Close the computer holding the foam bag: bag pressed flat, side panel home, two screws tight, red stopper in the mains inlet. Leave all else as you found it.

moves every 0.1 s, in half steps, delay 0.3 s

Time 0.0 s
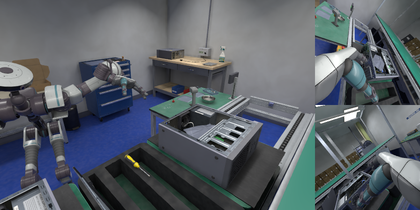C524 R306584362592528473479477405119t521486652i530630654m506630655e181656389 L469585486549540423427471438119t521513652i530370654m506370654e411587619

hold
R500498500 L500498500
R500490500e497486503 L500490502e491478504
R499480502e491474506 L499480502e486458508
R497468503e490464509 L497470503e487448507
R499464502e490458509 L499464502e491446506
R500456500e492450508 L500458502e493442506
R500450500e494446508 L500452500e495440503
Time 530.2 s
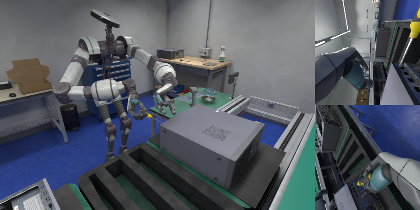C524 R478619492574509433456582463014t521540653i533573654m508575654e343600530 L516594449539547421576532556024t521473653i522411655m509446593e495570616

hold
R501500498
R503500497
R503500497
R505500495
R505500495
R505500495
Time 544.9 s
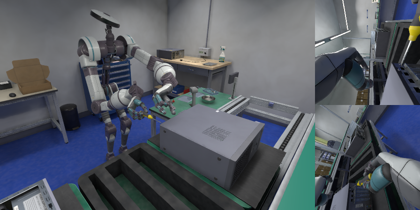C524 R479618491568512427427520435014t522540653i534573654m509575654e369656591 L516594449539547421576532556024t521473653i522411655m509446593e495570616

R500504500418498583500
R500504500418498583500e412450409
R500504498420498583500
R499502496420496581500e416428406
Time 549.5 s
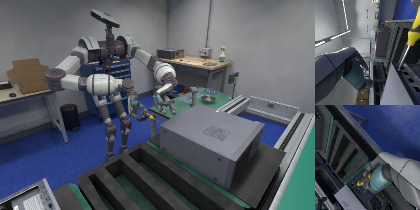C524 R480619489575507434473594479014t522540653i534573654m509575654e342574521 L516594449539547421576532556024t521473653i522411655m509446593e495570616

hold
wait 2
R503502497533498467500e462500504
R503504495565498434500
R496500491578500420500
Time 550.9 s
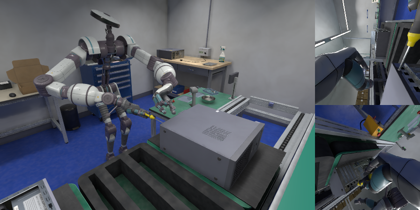C524 R481620489574493433565534568014t521540653i534573654m509575654e316590530 L516594449539547421576532556024t521473653i522411655m509446593e495570616

R503504497577500416500e542590537
R504504499577502416500
R506502499577502414500e562602550
R506504499577504416500
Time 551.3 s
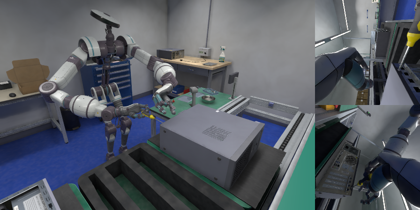C524 R481620489569491428561454564014t521540653i534573654m509575654e320604536 L516594449539547421576532556024t521473653i522411655m509446593e495570616

R506500499577504416500e574598563
R504500499579504415500
R504500499579504415500e579586575
R503502497580504417500
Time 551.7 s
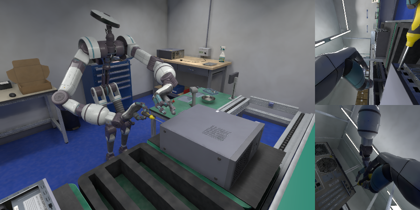C524 R481620489564495423517403520014t521540653i534573654m509575654e332624547 L516594449539547421576532556024t521473653i522411655m509446593e495570616

R503498497580504417500e580572578
R503500497580504417500
R503498497580504417500e583554580
R501498498582504417500
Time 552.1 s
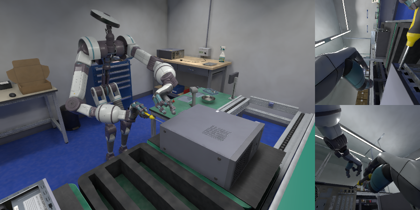C524 R481619489563503422460416464014t521540653i534573654m509575654e347641562 L516594449539547421576532556024t521473653i522411655m509446593e495570616

R501498496582504417500e579536573
R501502496582502419500
R501500496580502419500e569516552
R501500496580502419500e567508543
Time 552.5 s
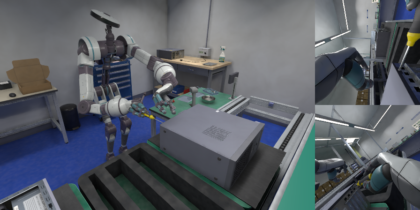C524 R481619489566509426427484433014t521540653i534573654m509575654e362650578 L516594449539547421576532556024t521473653i522411655m509446593e495570616

R501498496577502422500
R503502497558500444500
R503500497537500466500
R501500498525500477500e522498507
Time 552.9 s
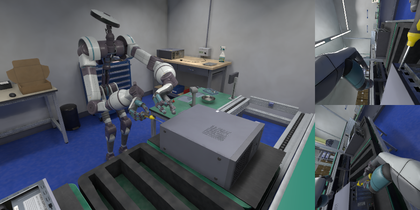C524 R481619488572510431441561447014t521540653i534573654m509575654e375654589 L516594449539547421576532556024t521473653i522411655m509446593e495570616

R501498498522500480500e524498512
R503500497520500480500e552500542
R503498497520500480500e591498582
R506500499520500480500e623486607
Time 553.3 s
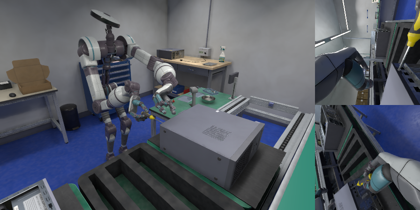C524 R481619488574509433457582462014t521540653i534573654m509575654e381654594 L516594449539547421576532556024t521473653i522411655m509446593e495570616

R506502500520502480500e626472604
Re581476566
hold
hold
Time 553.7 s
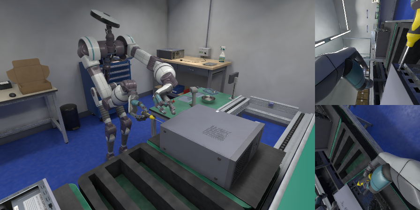C524 R481618488576507435469592475014t521540653i534573654m509575654e402652612 L516594449539547421576532556024t521473653i522411655m509446593e495570616

hold
hold
R504500499
hold
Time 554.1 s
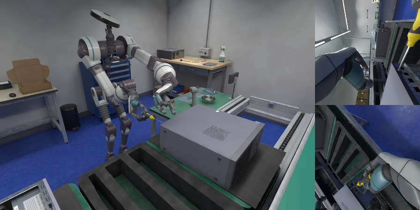C524 R481619488575507434470592476014t521540653i534573654m509575654e405651616 L516594449539547421576532556024t521473653i522411655m509446593e495570616

hold
R502500500
R500500500
R499500502
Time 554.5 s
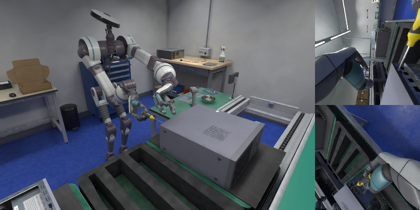C524 R481619488575507434470592476014t521540653i534573654m509575654e405651616 L516594449539547421576532556024t521473653i522411655m509446593e495570616

R497500503
R495500505
R493500506499500502500
R495498505482500519500e444522469
R497498505464500538500e390532425
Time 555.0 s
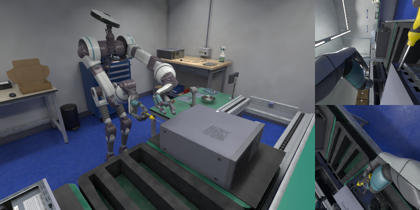C524 R481619489575507434470592476014t521540653i534573654m509575654e405651616 L516594449539547421576532556024t521473653i522411655m509446593e495570616

R495502503454500547500e368528406
R497500503444498556500e389514421
R499502504432498571500
R503500505423498580500
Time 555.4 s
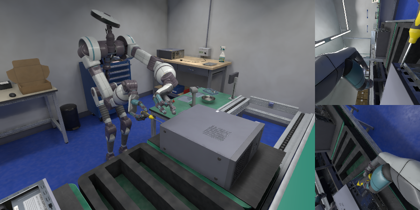C524 R480619490573510432454580462014t521540653i534573654m509575654e387655604 L516594449539547421576532556024t521473653i522411655m509446593e495570616

R505500503420498581500e416494437
R502502501420498581500e419490442
R500502500420498581500
R502502501420498581500
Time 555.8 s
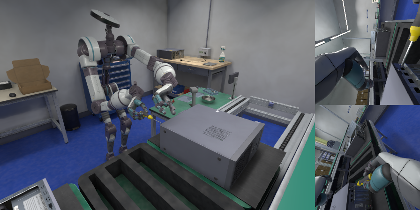C524 R480619491568512427427520435014t521540653i534573654m509575654e370656591 L516594449539547421576532556024t521473653i522411655m509446593e495570616

R502504500418498583500
R500504500418498583500e413450411
R500502498420498583500
R499502496420496583500e414428407
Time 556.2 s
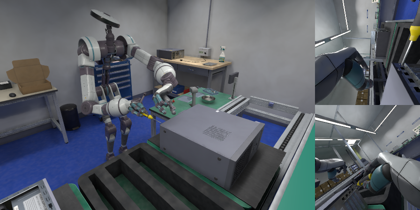C524 R480619491562507422439441447014t521540653i534573654m509575654e353651578 L516594449539547421576532556024t521473653i522411655m509446593e495570616

R499502496420496583500
R497500495420496583500e419408411
R497500495420498583500
R496498493420498583500t503518495m500490496e426394422
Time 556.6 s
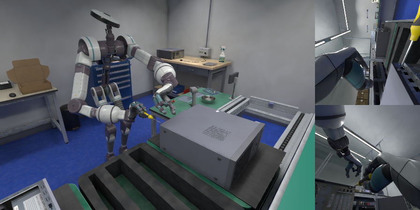C524 R480620491560498420491400496014t521540653i534573654m509575654e336637560 L516594449539547421576532556024t521473653i522411655m509446593e495570616

R497498495423498584500e432390427
R497494495421498585500
R499492496421496585500
R499492496423498584500
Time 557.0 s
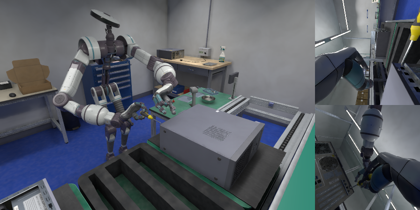C524 R479621491564490424547427549014t522539653i534573654m509575654e321617544 L516594449539547421576532556024t521473653i522411655m509446593e495570616

R499490496423498584500
R500492498423500584500
R499488496424500584500e510390450
R502492500426500583500t501519494m499492496
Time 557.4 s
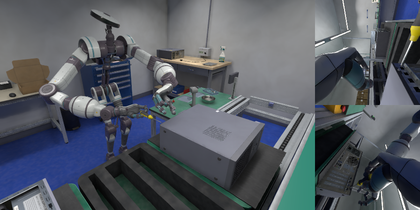C524 R479621491571489431570502571014t522539653i534573654m509574654e313598535 L516594449539547421576532556024t521473653i522411655m509446593e495570616

R502492501424500584500
R502492501424502584500
R505492503423502584500
R507492504423502584500
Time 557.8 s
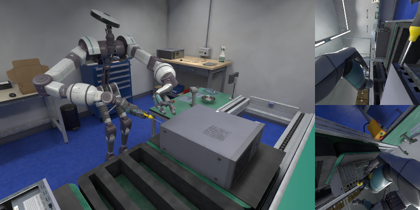C524 R478620490576494436546575548014t522539653i534573654m508574654e318580526 L516594449539547421576532556024t521473653i522411655m509446593e495570616

R509494504423502584500
R509494504442504563500
R511496501477504524500
R508498500502504500500
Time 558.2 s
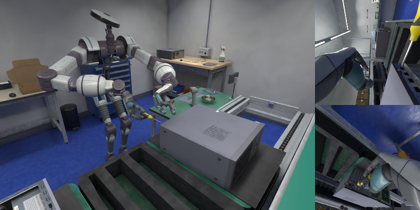C524 R478620490577504437490599494014t522539653i534573654m508574653e335574521 L516594449539547421576532556024t521473653i522411655m509446593e495570616

hold
hold
R502502501501500498500
hold
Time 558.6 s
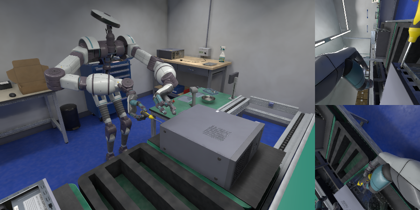C524 R479619490575507434472594478014t522539653i534573654m508574653e341574520 L516594449539547421576532556024t521473653i522411655m509446593e495570616

Rt500519494
R500498500
hold
hold
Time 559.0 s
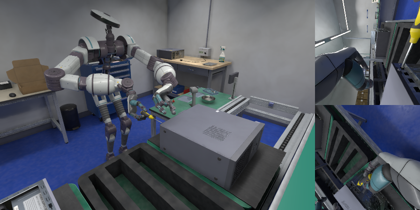C524 R480619490575507434473594479014t522539653i534573654m508574653e341574521 L516594449539547421576532556024t521473653i522411655m509446593e495570616

hold
R500498498
R500496498
R499494496
hold
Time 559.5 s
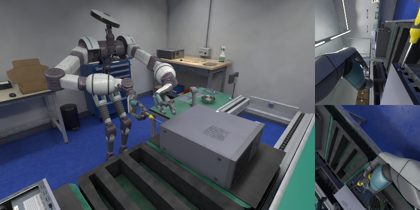C524 R479619490575507434473594479014t521539653i534573654m508575654e340574520 L516594449539547421576532556024t521473653i522411655m509446593e495570616

R501496498
R501498498
hold
hold
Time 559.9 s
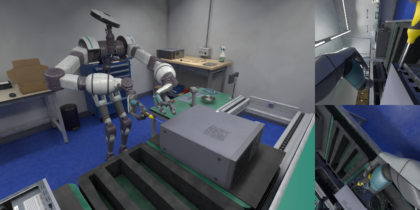C524 R479618490575507434473594479014t521539653i534573654m508575654e340573520 L516594449539547421576532556024t521473653i522411655m509446593e495570616

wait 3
R502500500
hold
R504500499
R503500497
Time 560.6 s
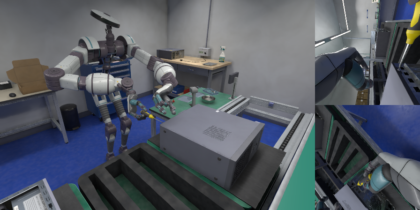C524 R480618489575507434473594479014t521539653i534573654m508575654e340573520 L516594449539547421576532556024t521473653i522411655m509446593e495570616

R503500497
R503500497
R503500497
R503500497
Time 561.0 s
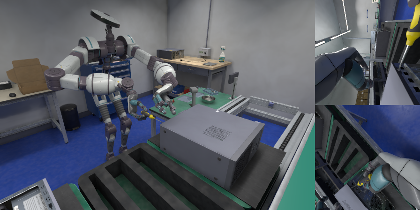C524 R480618489575507434473594479014t521539653i534573654m508575654e341573520 L516594449539547421576532556024t521473653i522411655m509446593e495570616

hold
hold
hold
hold
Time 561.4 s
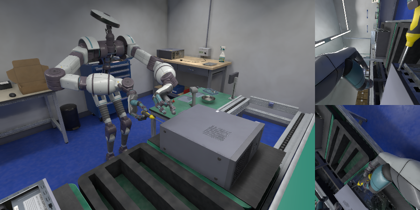C524 R481618488575507434473594479014t521539653i534573654m508575653e341573520 L516594449539547421576532556024t521473653i522411655m509446593e495570616

hold
R501502496531500467500
R500504494564500434500e421510512
R495504489578498420500
R498502490580496417500
R498508492579498415500
R501506496579498415500
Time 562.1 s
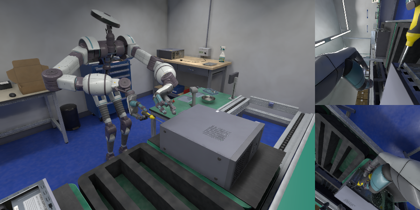C524 R481619488576503435503600508014t521540653i534573654m508575653e329576523 L516594449539547421576532556024t521473653i522411655m509446593e495569616

R501506496577496416500
R503504497577496416500
R503508497577498416500
R506506499577500414500
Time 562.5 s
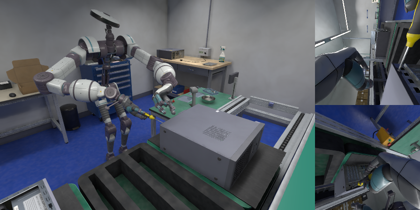C524 R480619488575495434554562557014t521539653i534573654m508575653e317585528 L516594449539547421576532556024t521473653i522411655m509446593e495570616

R506506500577500414500e532582527
R506504500577500414500
R508502500577500416500
R508502500577502416500e564602548
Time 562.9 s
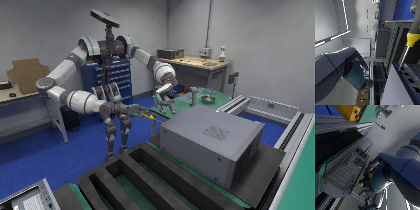C524 R481620488570491430569483571014t521539653i534573654m508575653e319598533 L516594449539547421576532556024t521473653i522411655m509446593e495570616

R506500500577504416500e570600554
R508500500577504416500m501492497
R508498500579504415500e578596569
R506496500579504415500e581586572
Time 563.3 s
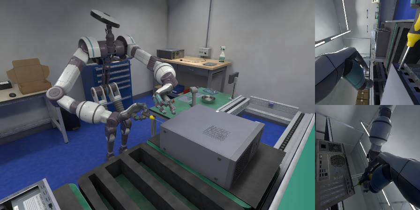C524 R481620489565493425537416540014t521539653i534573654m508575653e330618542 L516594449539547421576532556024t521473653i522411655m509446593e495570616

R506496500579504415500
R506496499580504417500e580572577
R503496497580504417500
R503492497580504417500e579554575
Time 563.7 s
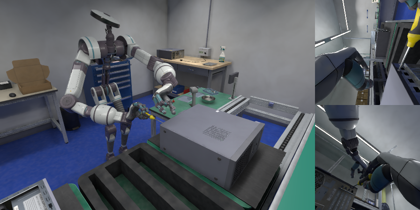C524 R482619489563500422480403484014t520539653i534573654m509575654e344635557 L516594449539547421576532556024t521473653i522411655m509446593e495569616

R503496495580504417500e579546573
R501496496575504423500
R503500497550504452500t503519494
R503498497
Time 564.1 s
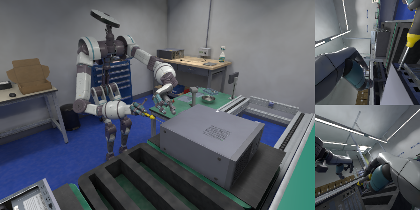C524 R482618489565508424435454440014t520539653i534573654m509575654e358647572 L516594449539547421576532556024t521473653i522411655m509446593e495570616

R501500496503502497500
hold
R503500497
hold
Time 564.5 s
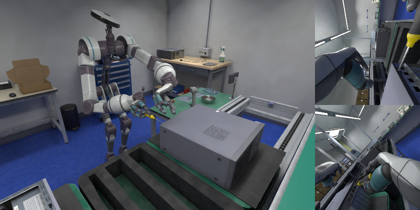C524 R482618489566510426426493433014t520540653i534573654m509575654e364650578 L516594449539547421576532556024t521473653i522411655m509446593e495570616

hold
R501498496525500475500e520504513
R500498494549500450500
R500496494559500439500
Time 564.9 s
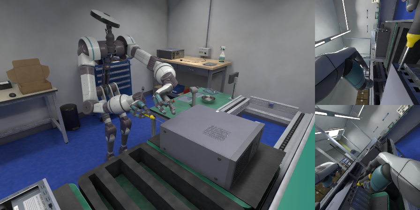C524 R482618489566510426426493433014t520540653i534573654m509575654e364650578 L516594449539547421576532556024t521473653i522411655m509446593e495570616

R500500494557500442500e549510539
R501500496538502463500
R501500496
Rt504519494i498489496
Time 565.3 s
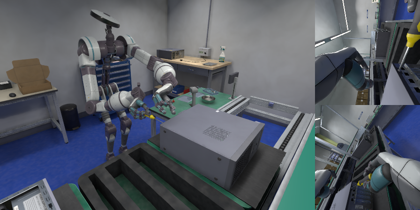C524 R482618489570511430432539438014t520540653i534573654m509575654e372653586 L516594449539547421576532556024t521473653i522411655m509446593e495570616

R503500497500500500500
hold
hold
hold
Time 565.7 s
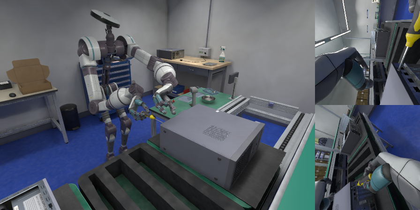C524 R481618488571511430436553444014t521540653i534573654m509575654e374653587 L516594449539547421576532556024t521473653i522411655m509446593e495570616

R500502494525500475500
R498502492546500453500
R501500496544500454500
R503502497531500469500
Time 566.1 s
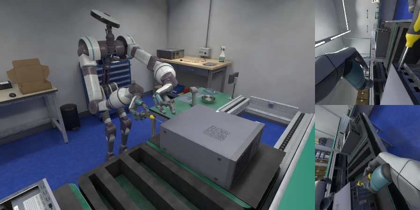C524 R481618488572511431440560447014t521540653i534573654m509575654e376653588 L516594449539547421576532556024t521473653i522411655m509446593e495570616

R503500495523500478500e553500544
R500498494522500480500e594496585
R503500497522500480500e628484612
R506504499518502481500e628470605
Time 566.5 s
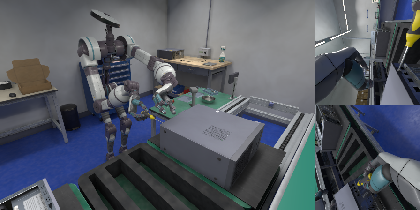C524 R481617488574508434460585465014t521540653i534573654m509575654e384654596 L516594449539547421576532556024t521473653i522411655m509446593e495570616

R506506500512502489500e581476566
hold
hold
hold
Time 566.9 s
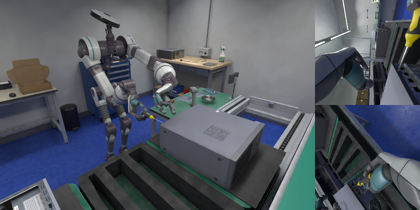C524 R481618488576507435471593476014t521540653i534573654m509575654e406650615 L516594450539547421576532556024t521473653i522411655m509446593e495570616

R503500497
hold
hold
hold
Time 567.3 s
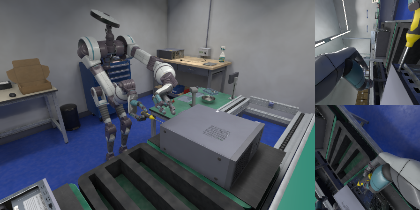C524 R481618487576507435471593477014t521540653i534573654m509575654e407650615 L516594449539547421576532556024t521473653i522411655m509446593e495570616

R502500500
R500500500t504519494
R499500502
R497500503
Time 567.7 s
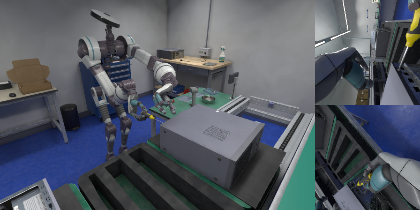C524 R481618488575507435471593477014t521540653i534573654m509575654e407650615 L516594449539547421576532556024t521473653i522411655m509446593e495570616

R495500505
R493500506497502503500
R495498505480502520500e443522471
R497496505462500539500e388536428
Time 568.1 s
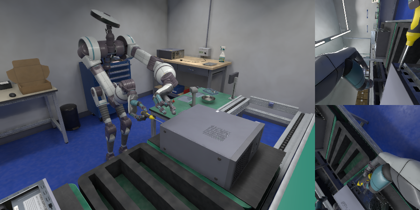C524 R480618488575508435471593477014t522540653i534573654m509575654e406650616 L516594449539547421576532556024t521473653i522411655m509446593e495570616

R495500503454498547500e368530406
R497502503446498555500e389518423
R501502504431498569500
R503502505423498580500
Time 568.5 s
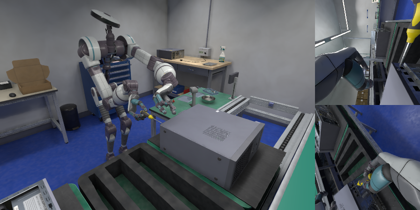C524 R479618489573510432450576458014t522540653i534573654m509575654e388655604 L516594449539547421576532556024t521473653i522411655m509446593e495570616

R505500505420498583500e414494438
R502500501420498581500e419490442
R500504500418498581500
R502504501418498581500
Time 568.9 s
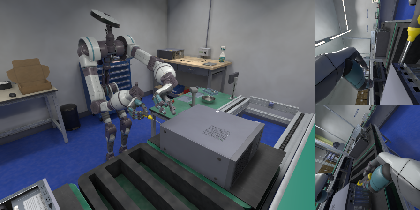C524 R480618490567512427426510434014t522540653i534573654m509575654e370656592 L517594449539547421576532556024t521473653i522411655m509446593e495570616

R502504501420498581500
R502504500420498583500e413450411
R500504498420498583500
R497502497420496583500e413426405
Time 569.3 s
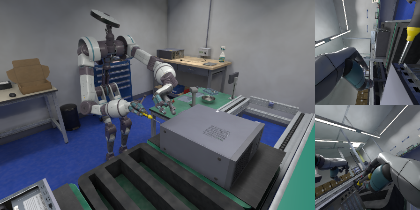C524 R480619490561506421444433451014t522540653i534573654m509575654e354651578 L516594449539547421576532556024t521473653i522411655m509446593e495570616

R497504497420496583500
R497500495420496583500e419408409
R499500496420498583500
R499496494420498583500
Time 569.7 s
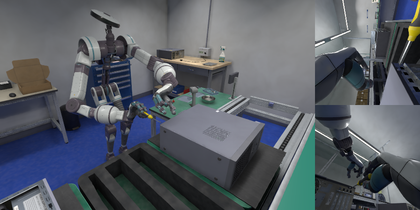C524 R479620491561496421506401510014t522540653i534573654m509575654e336637560 L516594449539547421576532556024t521473653i522411655m509446593e495570616

R499496494421496585500e432390427
R497496495421498585500
R497494495421498585500e449386439
R499494496423498584500
